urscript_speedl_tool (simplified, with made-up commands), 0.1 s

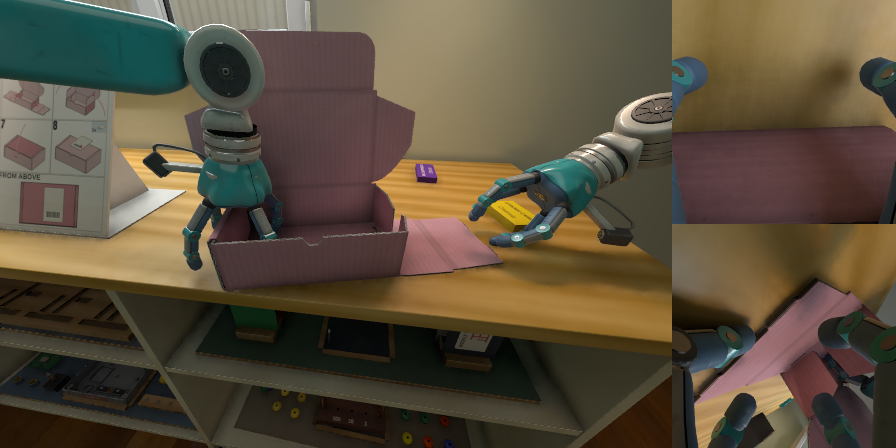R 228 191 314, -79 61 -7, -61 -80 -4, 52, tips 0 -31 122, 35 0 123, 0 34 123, -34 0 123. L -137 206 293, -14 99 2, -76 -12 64, 126, tips 0 61 123, 62 0 123, 0 -78 119, -60 0 122. Base. Head 0 31. Camera 225, 0 51 86, 100 0 0

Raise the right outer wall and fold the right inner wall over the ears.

right: speedl(in_tool([0.000, 0.000, 0.000, 0.00, 0.00, 0.00]), a=5)
right: rq_move(136)
right: set_thumb([0.000, 0.000, 0.000])
right: set_index([0.000, 0.000, 0.000])
right: set_middle([0.000, 0.000, 0.000])
right: set_ring([0.000, 0.000, 0.000])
left: speedl(in_tool([0.000, 0.000, 0.000, 0.00, 0.00, 0.00]), a=5)
left: rq_move(32)
left: set_thumb([0.000, 0.000, 0.000])
left: set_index([0.000, 0.000, 0.000])
left: set_middle([0.000, 0.024, 0.007])
left: set_ring([0.000, 0.000, 0.000])
set_base([0.000, 0.000, 0.00])
set_head([0.00, 0.00])
